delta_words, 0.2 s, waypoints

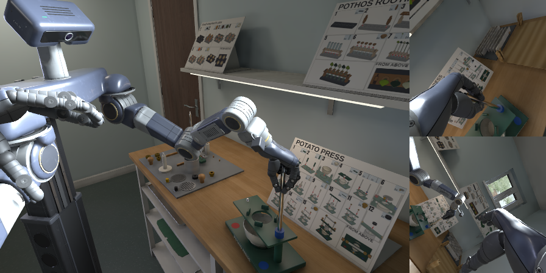R -195 136 309, 70 71 10, 49 -58 65, 96, tips 15 -12 123, 21 106 124, 4 106 125, -13 107 122, -28 104 102. L 185 392 591, -1 100 0, -100 -1 -1, 2, tips 14 -39 124, 23 -51 125, 6 -61 126, -10 -40 65, -21 -39 59. Base. Camera 675, -2 37 93, 100 6 0

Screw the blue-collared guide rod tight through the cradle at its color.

R right 0 L right 2 up 1 ccw 27 close 2t502484495i499504499m500507497r500500497l500499497 B500500500
